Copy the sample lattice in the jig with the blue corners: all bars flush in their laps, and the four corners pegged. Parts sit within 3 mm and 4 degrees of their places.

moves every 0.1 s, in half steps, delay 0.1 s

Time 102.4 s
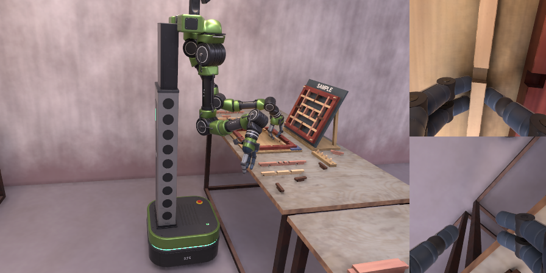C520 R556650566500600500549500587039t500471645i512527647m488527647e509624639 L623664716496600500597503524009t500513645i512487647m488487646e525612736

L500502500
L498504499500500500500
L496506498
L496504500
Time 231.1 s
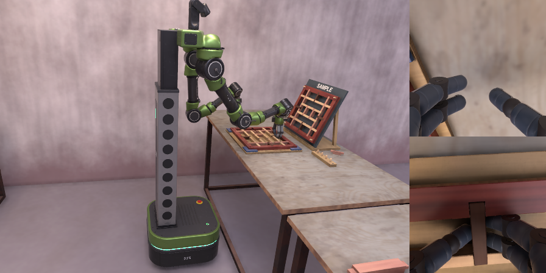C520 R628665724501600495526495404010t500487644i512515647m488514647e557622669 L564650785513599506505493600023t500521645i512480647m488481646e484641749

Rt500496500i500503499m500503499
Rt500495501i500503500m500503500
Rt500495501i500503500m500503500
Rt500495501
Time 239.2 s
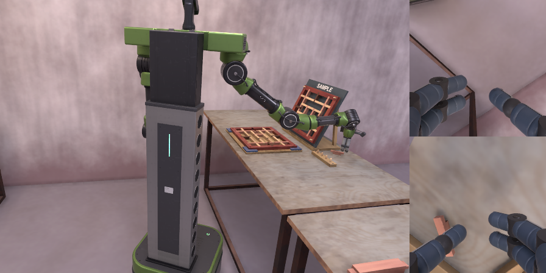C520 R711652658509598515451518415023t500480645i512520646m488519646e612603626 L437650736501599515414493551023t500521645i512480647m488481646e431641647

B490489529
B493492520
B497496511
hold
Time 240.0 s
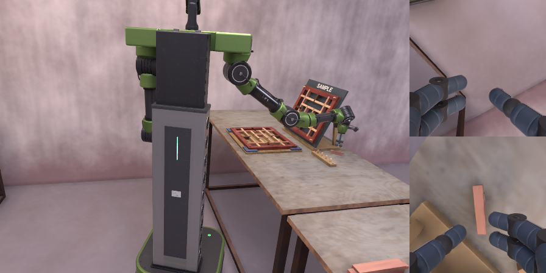C520 R710652672507598516458518411023t500480645i512520646m488519646e614603631 L430650728500599514411493544023t500521645i512480647m488481646e431641640

R500506500
R500516502
R500530506
R502538506
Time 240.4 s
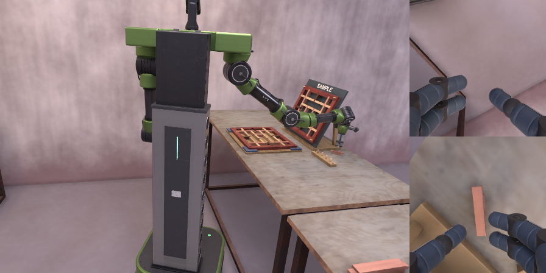C520 R711654672507598516458518411023t500480645i512520646m488519646e614603631 L431650728500599515411493544023t500521645i512480647m488481646e431641640

R502544506
R502544504
R498542502
R498536500
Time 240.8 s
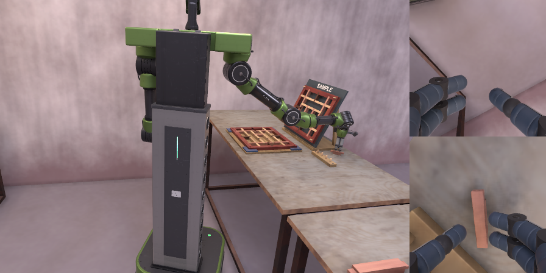C520 R711662673507598516458518411023t500480645i512520646m488519646e615601632 L431650728500599515411493544023t500521645i512480647m488481646e431641640

R498526498
R498518498
hold
hold
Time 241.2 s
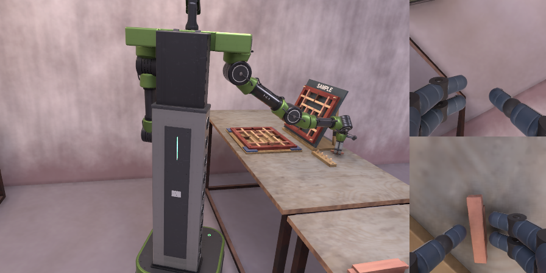C520 R711667673507598516458518411023t500480645i512520646m488519646e616599632 L431650728500599515411493544023t500521645i512480647m488481646e431641640

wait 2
Rm500501500
Rt500503500i500497500m500497500
Rt500504500i500496500m500496500
Rt500504500
Rt500504500i500496500m500496500
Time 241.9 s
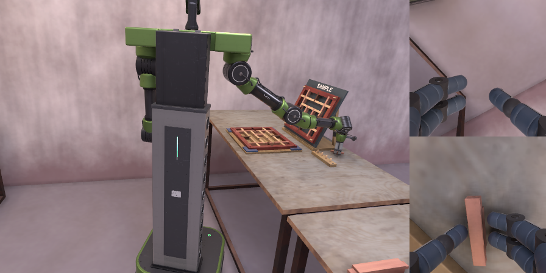C520 R711667673507598516458518411017t500482645i512517646m488516646e616599632 L431650728500599515411493544023t500521645i512480647m488481646e431641640

Rt500504500i500496500m500496500
Rt500504500m500496500
Rt500501500i500501500m500500501
Rt500506497i500496498m500496498
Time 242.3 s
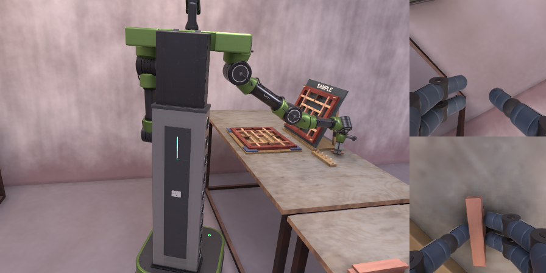C520 R711667673507598516458518411012t500485646i512514647m488514647e616599632 L431650728500599515411493544023t500521645i512480647m488481646e431641640

Rt500511495i500492497m500492497
Rt500514494i500489496m500489495
Rt500512495
R498488498i500489496m500488495
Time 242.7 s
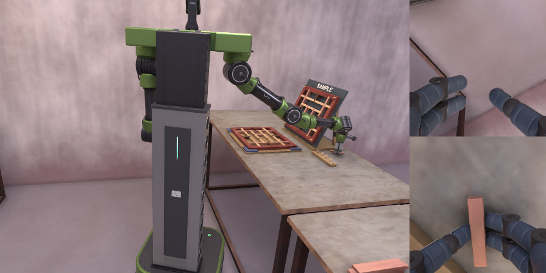C520 R711667673507598516458518411009t500487644i512514646m488513646e616599632 L431650728500599515411493544023t500521645i512480647m488481646e431641640

R496476494
R490458484502500498500
R480444472504500498500
R452432461506500498500
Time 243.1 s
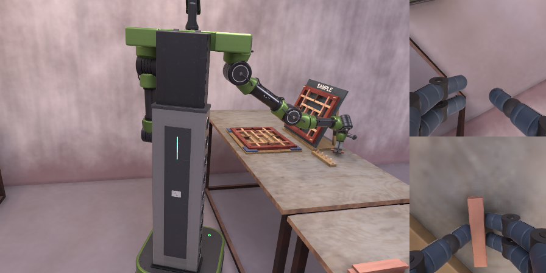C520 R711663672508598517458518411009t500487644i512514646m488513646e613604631 L431650728500599514411493544023t500521645i512480647m488481646e431641640

R417432453506498498500
R377442451508494496500
R345456456508490496500
R328470470508486496500
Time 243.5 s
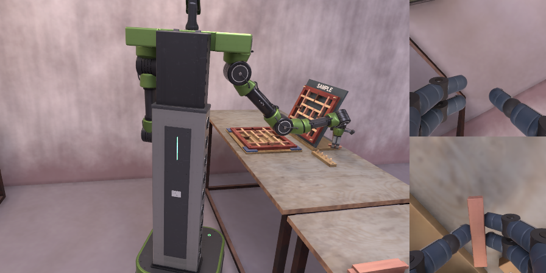C520 R697653665510597521460523411009t500487644i512514646m488513646e597621625 L431650728500599515411493544023t500521645i512480647m488481646e431641640

R322482486506484498500
R324490506506480500500
R328496524504478500500
R332500544502474500500
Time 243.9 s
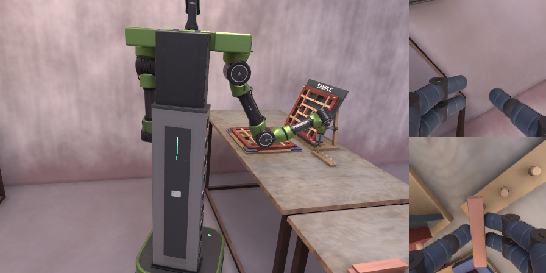C520 R668650663511596525469527409009t500487644i512514646m488513646e575634622 L430650728500599515411493544023t500521645i512480647m488481646e431641640

R337502560500472500500
R343502578498468500500
R347504592498466500500
R353506606498462500500
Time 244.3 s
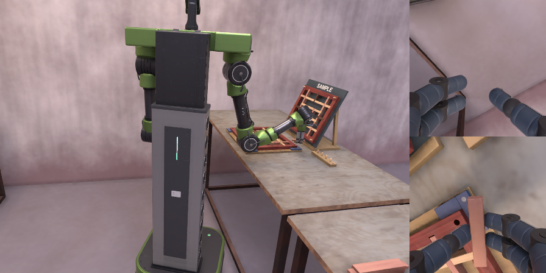C520 R641650673507596526484527405009t500487644i512514646m488513646e557639623 L430650728500599515411493544023t500521645i512480647m488481646e431641640

R355508616498460500500
R361508622498458500500
R369510624498458500500
R393516611498464500500
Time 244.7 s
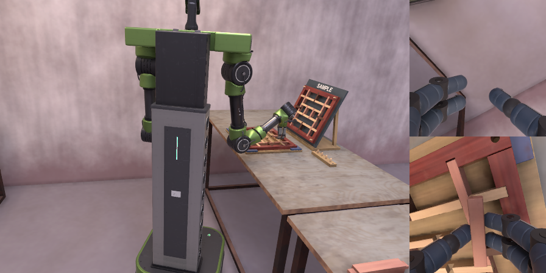C520 R617651692503597525506525403009t500487644i512514646m488513646e550640624 L430650728500599515411493544023t500521645i512480647m488481646e431641640

R417522595498472500500
R449526567500480500500
R472526542
R488524520
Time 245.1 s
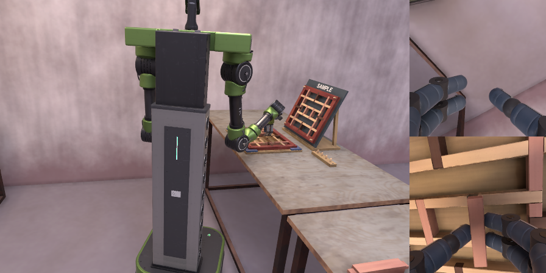C520 R604655707499597523521523405009t500487644i512514646m488513646e549640626 L430650728500599514411493544023t500521645i512480647m488481646e431641640

R496516508
R498510502
hold
hold
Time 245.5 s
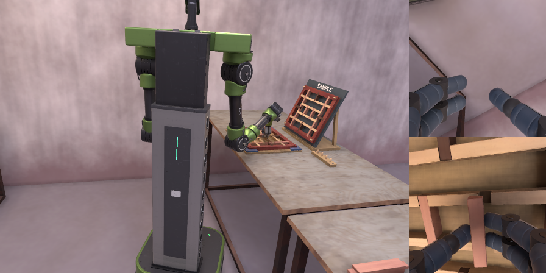C520 R603658709499597524522524405009t500487644i512514646m488513646e549640626 L430650728500599515411493544023t500521645i512480647m488481646e431641640

hold
hold
hold
R500498498
hold
R500500498
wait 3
R500498494492498498500
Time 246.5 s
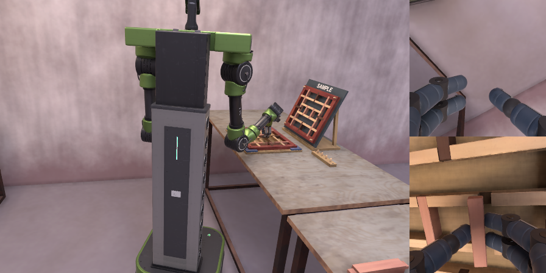C520 R604658709499597524522524405009t500487644i512514646m488513646e548640626 L430650728500599515411493544023t500521645i512480647m488481646e431641640

R502498492488496496500
R502498494488496496500t500510496i500488495m500487494
R500500496
R500504498
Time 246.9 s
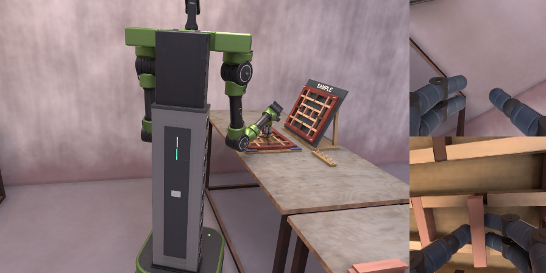C520 R604658708500598518525518405009t500487644i512513646m488513646e550640627 L430650728500599514411493544023t500521645i512480647m488481646e431641640

R498506498
R496506498
R494506498
R496510498500500504500
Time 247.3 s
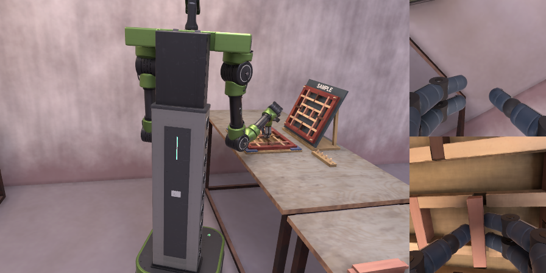C520 R604660708500598518525517405009t500487644i512513646m488513646e549640627 L430650728500599515411493544023t500521645i512480647m488481646e431641640

R500514498498500508500
R504512496
R504506496
R502502494496500500500
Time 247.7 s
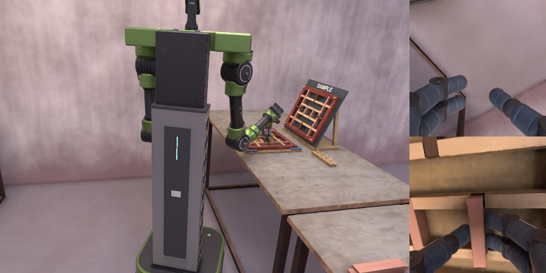C520 R604662708497598517524517404009t500487644i512513646m488513646e550640627 L430650728500599514411493544023t500521645i512480647m488481646e431641640

R500500496492500498500
R498504498486500496500
R496506502482500496500
R498508504484500496500
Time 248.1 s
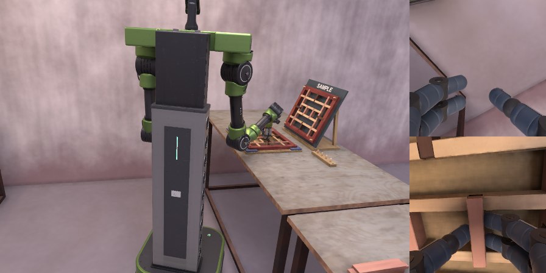C520 R604662707498599510524511404009t500486644i512513645m488512645e551640629 L430650728500599515411493544023t500521645i512480647m488481646e431641640

R498510504i500490496m500489496
R500508502
R498506498
hold
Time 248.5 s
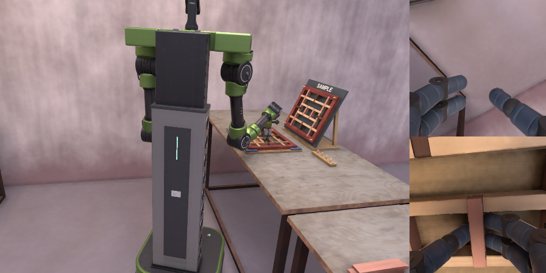C520 R604664708499600506524506403009t500487644i512513646m488512646e552639630 L430650728500599515411493544023t500521645i512480647m488481646e431641640

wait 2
Rt500508497i500492497m500491496
Rt500503499i500497499m500497499
Rt500499500i500501500m500501500
Rt500498500i500502500m500502500
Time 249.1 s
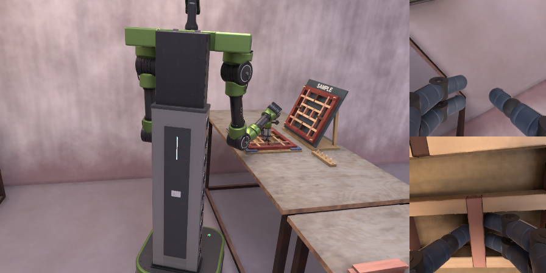C520 R604664708499600506524506403011t500485645i512514646m488513646e552640630 L430650728500599515411493544023t500521645i512480647m488481646e431641640

Rt500497500i500503500m500503500
Rt500497500i500503500m500503500
Ri500502500
Rt500498500i500502500m500503500
Rt500498500i500502500
R500490498t500498501i500502501
R500478498
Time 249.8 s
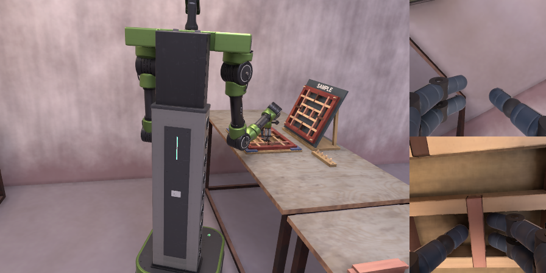C520 R604664708499600506524506403020t500481645i512518646m488518646e552640630 L430650728500599515411493544023t500521645i512480647m488481646e431641640

R500460500498498496500m500501501
R500450502492494492500
R500446506486478484500m500501500
R500448508480460474500
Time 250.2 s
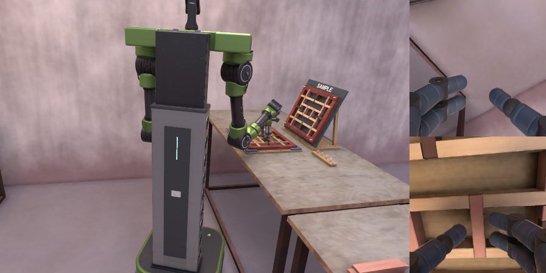C520 R604658708502600504527503404023t500480646i512519647m488519647e554639633 L430650728500599515411493544023t500521645i512480647m488481646e431641640

R500462510476438464500
R502474510473422456500
R502486510473414448500
R502492510477408444500
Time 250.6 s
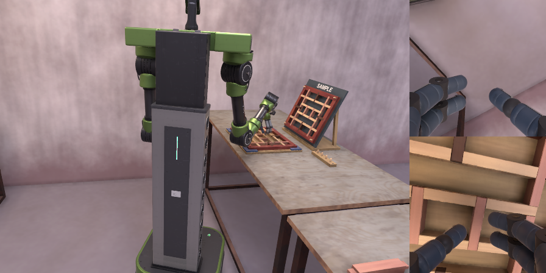C520 R605652710524597495557482420023t500480646i512519647m488520646e556637639 L430650728500599514411493544023t500521645i512480647m488481646e431641640

R500496508481406440500
R502496506485404442500
R504496502489400444500
R506494500489396448500
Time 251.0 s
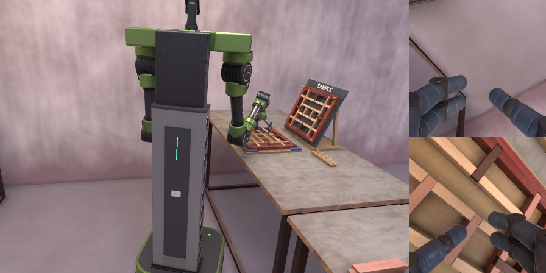C520 R606651711555583507579451462023t500480646i512519647m488520646e550639635 L430650728500599514411493544023t500521645i512480647m488481646e431641640

R508496498487394452500
R510496498485392454500
R510496496483390456500
R512494494482388460500
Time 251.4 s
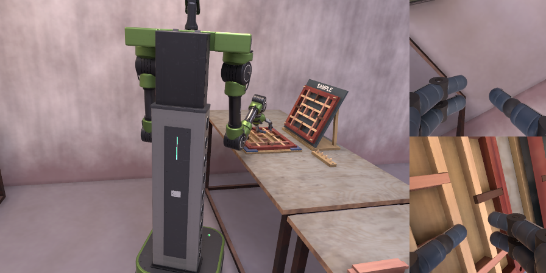C520 R608650712562568540569429514023t500480646i512519647m488520646e545640627 L430650728500599514411493544023t500521645i512480647m488481646e431641640

R512496492478388462500
R512498492476386466500
R510500492474386468500
R510502490472386470500
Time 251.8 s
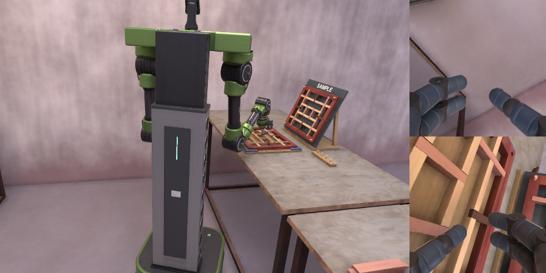C520 R610650712540563567528422557023t500480646i512519647m488520646e546641625 L430650728500599515411493544023t500521645i512480647m488481646e431641640

R510506490468388472500
R510506490464388474500
R508504490460390474500
R506500490458392474500
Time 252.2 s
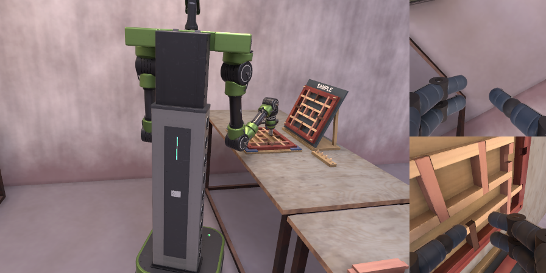C520 R611651711505572569473435571023t500480646i512519647m488520646e552639631 L430650728500599515411493544023t500521645i512480647m488481646e431641640

R502498490456394475500
R500498492454396473500
R500500492454398469500
R498502492456398467500
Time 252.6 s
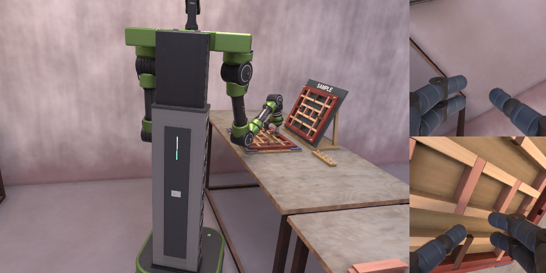C520 R611651709481588543425459552023t500480646i512519647m488520646e558637639 L430650728500599515411493544023t500521645i512480647m488481646e431641640

R496502492460400462500
R494502492466404462500
R494500492474414464500
R494500492480428468500
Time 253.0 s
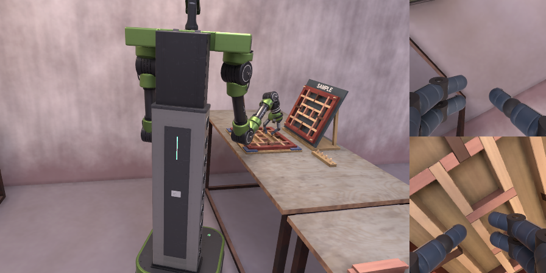C520 R611652707486598511401485506023t500480646i512519647m488520646e556637641 L430650728500599514411493544023t500521645i512480647m488481646e431641640

R496498492486450474500
R496498494492470480500
hold
hold
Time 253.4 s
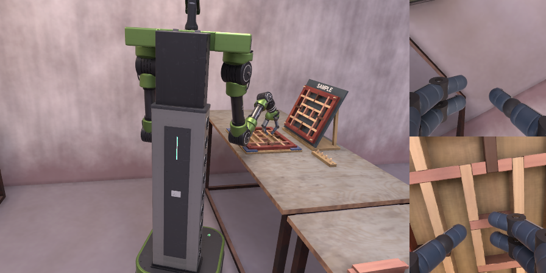C520 R611652706499600500402499479023t500480646i512519647m488520646e553638638 L430650728500599514411493544023t500521645i512480647m488481646e431641640

R500498498500498498500
hold
hold
R498498498
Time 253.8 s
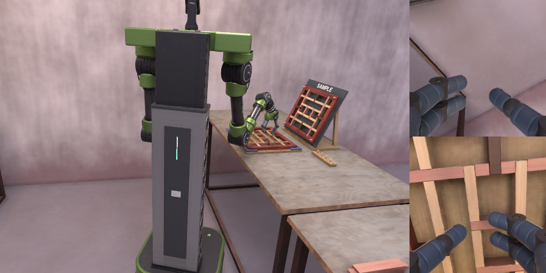C520 R611652706500600500403500477023t500480646i512519647m488520646e553638638 L430650728500599514411493544023t500521645i512480647m488481646e431641640

B503501502
B511503505
B522505510
B533508516
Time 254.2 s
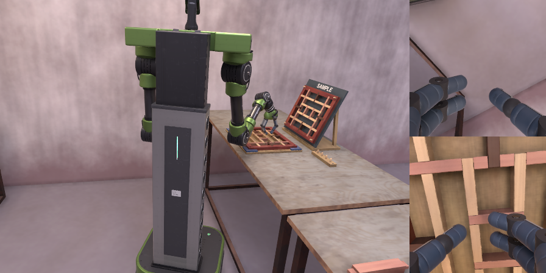C520 R609652711500600500403500476023t500480646i512519647m488520646e552638644 L428649731500599515410493543023t500521645i512480647m488481646e431641644

B542511521
B550514524
B555515527
B557516528
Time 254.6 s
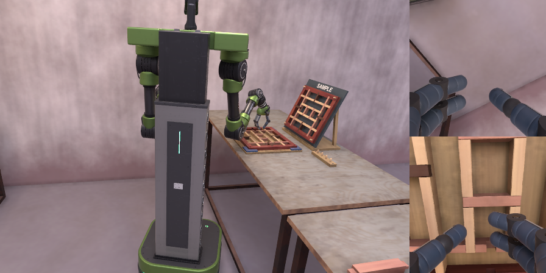C520 R599652742500600500405500469023t500480646i512519647m488520646e547638670 L418650749499599514407493537023t500521645i512480647m488481646e426641661

B556515528
B554515527
B549513524
B542511520
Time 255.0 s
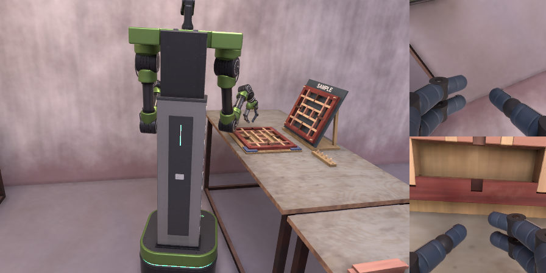C520 R585652775500600500408500462023t500480646i512519647m488520646e539638699 L404650768498599514405493529023t500521645i512480647m488481646e419641681

B532508516
B521506511
B510503505
B507500503
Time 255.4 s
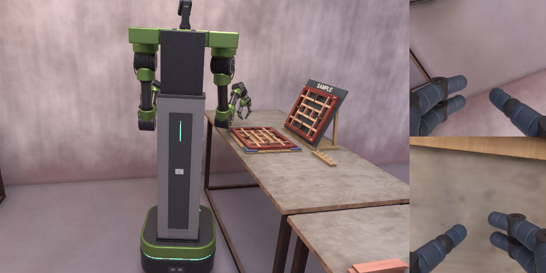C520 R578652789500600500409500458023t500480646i512519647m488520646e535638711 L397650775497599514404494526023t500521645i512480647m488481646e416641688

B513498506
B524497511
B535496516
B544495519
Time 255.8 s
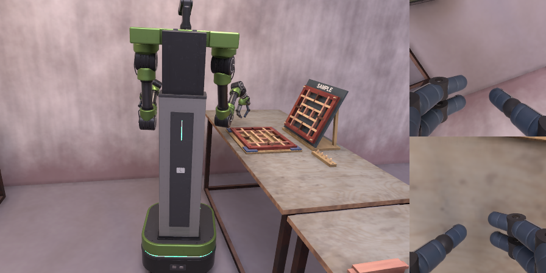C520 R576652800500600500410500456023t500480646i512519647m488520646e535638722 L395649781497599515403493523023t500521645i512480647m488481646e416641696

B551495522
B555495525
B557495526
B557494526
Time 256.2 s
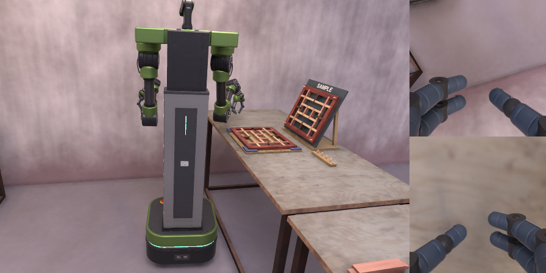C520 R567652832500600500414500449023t500480646i512519647m488520646e532638750 L388650799496599514401493516023t500521645i512480647m488481646e415641716

B556495525
B551495523
B545496520
B536496517
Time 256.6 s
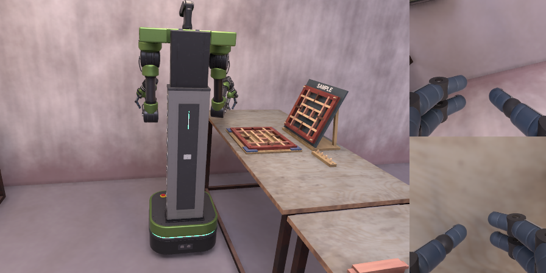C520 R557653861500600500417500444023t500480646i512519647m488520646e527638776 L381650816495599513401493509023t500521645i512480647m488481646e413641734

B526497512
B515498507
hold
hold
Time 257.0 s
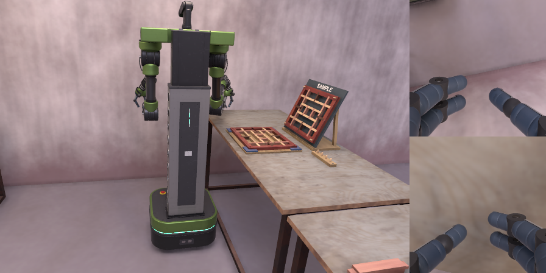C520 R552652870500600500419500441023t500480646i512519647m488520646e525638785 L378650821494599513400493506023t500521645i512480647m488481646e413641740

hold
hold
hold
hold
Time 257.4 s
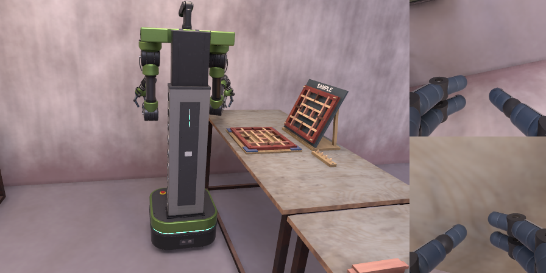C520 R553652869500600500419500442023t500480646i512519647m488520646e525638785 L378650820494599513400493506023t500521645i512480647m488481646e412641740

hold
hold
hold
hold
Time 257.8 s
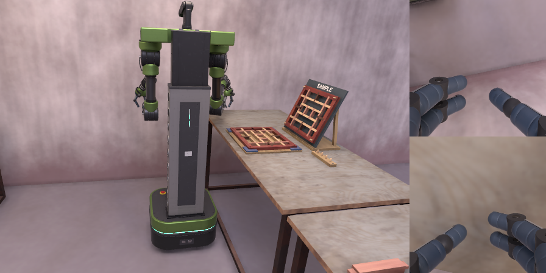C520 R553652869500600500419500442023t500480646i512519647m488520646e525638785 L378650820494599513400493506023t500521645i512480647m488481646e412641740

hold
R506498496500502500500
R515498491500504500500
R541498480500510500500
R567498469500518500500
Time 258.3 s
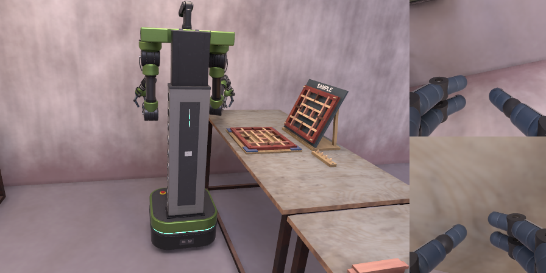C520 R555652868500600500418500443023t500480646i512519647m488520646e526638784 L378650821494599513400493506023t500521645i512480647m488481646e412641740

R602498455500528500500
R626500443500534500500
R644500437500538500500
R650500433501540498500
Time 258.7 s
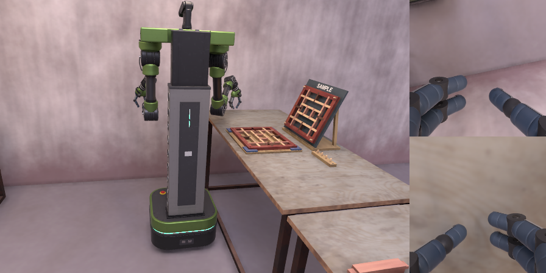C520 R574652860499600500409499459023t500480646i512519647m488520646e530638783 L378650821494599513400493506023t500521645i512480647m488481646e412641740

R652498432501540498500
R652498432499540497500
R652496432499538497500
R652498432499538497500
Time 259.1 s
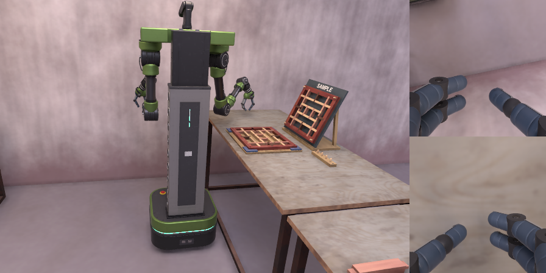C520 R600652850499600500402499481023t500480646i512519647m488520646e538636784 L378650821494599513400493506023t500521645i512480647m488481646e412641740

R654496433501536498500
R654498433501534498500
R654496433500532500500
R652498432498530499500
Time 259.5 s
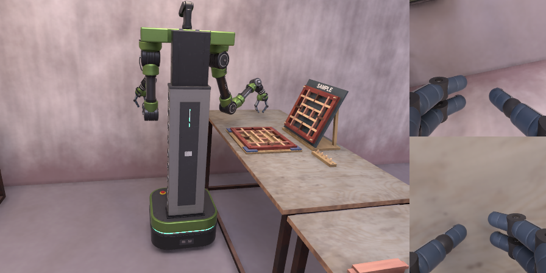C520 R626653839499600500400499501023t500480646i512519647m488520646e550632787 L378650821494599513400493506023t500521645i512480647m488481646e412641740

R652496432499528497500
R652496432499526497500
R652496432501524498500
R652496432501524498500
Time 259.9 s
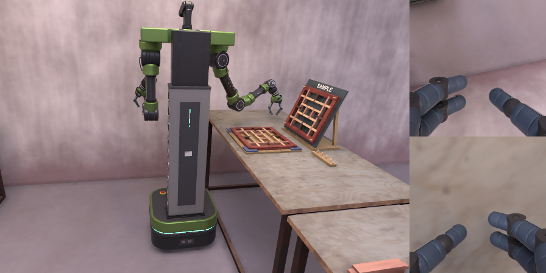C520 R652653828499600500401499517023t500480646i512519647m488520646e566625788 L378650821494599513400493506023t500521645i512480647m488481646e412641740

R652496434501522498500
R647496434500520496500
R631496443500516496500
R607496453501512498500
